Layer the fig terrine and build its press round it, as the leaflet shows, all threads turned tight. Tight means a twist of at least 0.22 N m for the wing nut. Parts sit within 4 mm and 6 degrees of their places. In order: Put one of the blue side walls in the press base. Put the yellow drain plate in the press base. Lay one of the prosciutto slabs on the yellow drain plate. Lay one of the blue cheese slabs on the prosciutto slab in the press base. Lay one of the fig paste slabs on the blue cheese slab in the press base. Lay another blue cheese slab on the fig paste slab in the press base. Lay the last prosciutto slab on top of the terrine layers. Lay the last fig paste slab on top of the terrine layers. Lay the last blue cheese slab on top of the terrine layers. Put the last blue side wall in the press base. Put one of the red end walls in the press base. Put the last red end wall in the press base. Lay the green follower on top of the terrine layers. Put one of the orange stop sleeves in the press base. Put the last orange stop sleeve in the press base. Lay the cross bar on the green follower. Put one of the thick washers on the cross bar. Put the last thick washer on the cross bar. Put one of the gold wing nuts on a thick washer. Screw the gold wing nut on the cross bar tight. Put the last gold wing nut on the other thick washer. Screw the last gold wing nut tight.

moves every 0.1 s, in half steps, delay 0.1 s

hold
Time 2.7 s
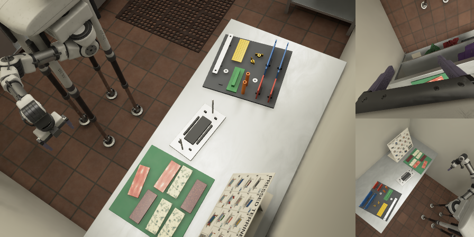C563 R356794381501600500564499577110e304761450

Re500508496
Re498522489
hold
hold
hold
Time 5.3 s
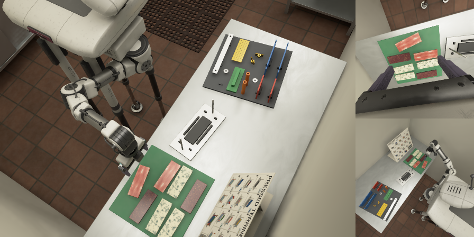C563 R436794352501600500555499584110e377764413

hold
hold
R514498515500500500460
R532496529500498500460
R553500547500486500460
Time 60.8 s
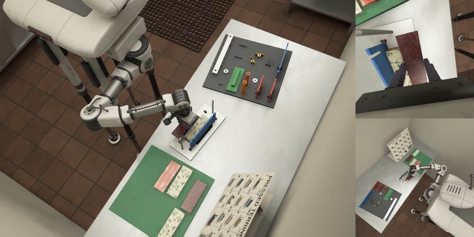C563 R484835408500600500423500564045e395781396

R527508502
hold
R503502501
hold
hold
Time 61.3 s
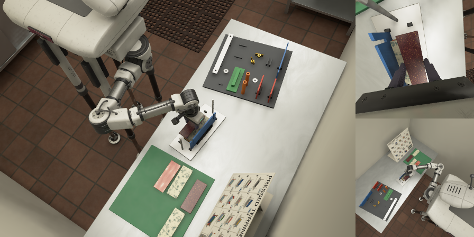C563 R491837409500600500423500564045e402781393

R509512504e510498496
R516522507502500499500e517504494
R513524506
R507518503502502499511
R501510502
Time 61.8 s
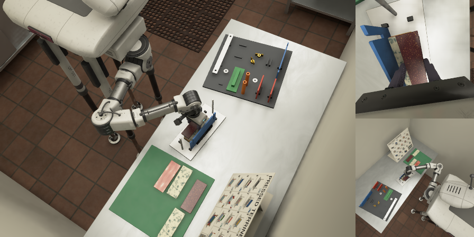C563 R493841410500600500423500564045e404782392

R500504500500500500500
hold
hold
hold
R500498500496500493500
R502496499490500487500
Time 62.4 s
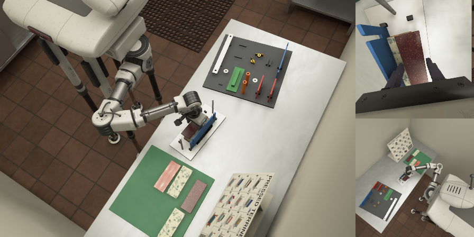C563 R493842410500600501424500565056e404783392

R502494496483500480500
R506494494481500477500
R504494495482500478500e464500515
R503496498486500485500
R502498499493500493500
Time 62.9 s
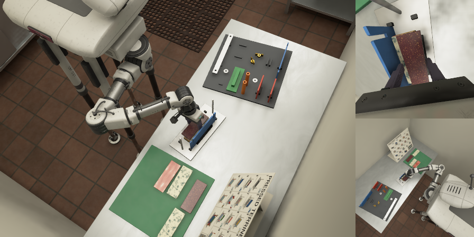C563 R494840409517598487425521563056e397784395

R502500499498500497500
hold
R500500500500500500473
hold
hold
hold
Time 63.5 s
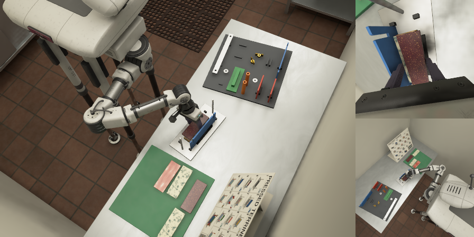C563 R494840409520597484426526562056e395784395

hold
hold
hold
hold
R495490503
R493474507500500500530
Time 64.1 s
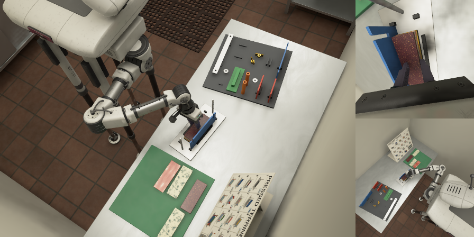C563 R494840409520597484426526562029e395784395

R490444506501500502500
R488422500502498503500
R475420475501498506500
R459434448502496508500e464478525
R447464425504498507500e450498529
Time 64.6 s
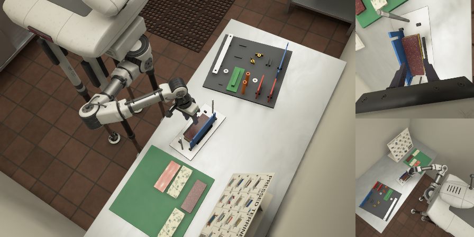C563 R490824407517597485425523562048e393778398

R442490413503498505500e451516528
R447506406501498506500e459524521
R455512401e473522514
R463514398500498504500e485518507
R469516397502498503500e497516499
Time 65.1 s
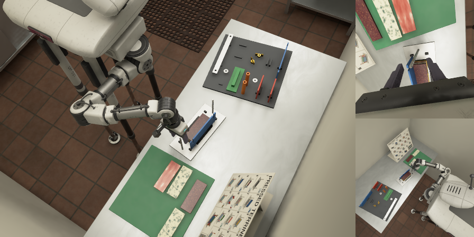C563 R475823380513598488422518560059e381782404

R475518394501498506500e511510491
R479518393501498506500e518506487
R482518394501498506500
R483520393500498504500
R486520393500498504500
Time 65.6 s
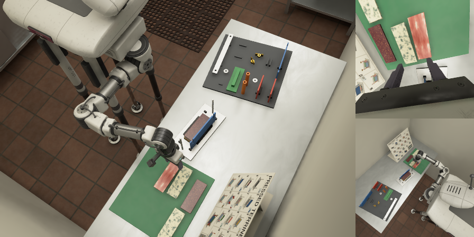C563 R470827355509599491420513559059e384785401

R488520392500498504500e545500474
R491520393500498504500
R492520392500498504500
R492520392500498504500
R493520394500498504500
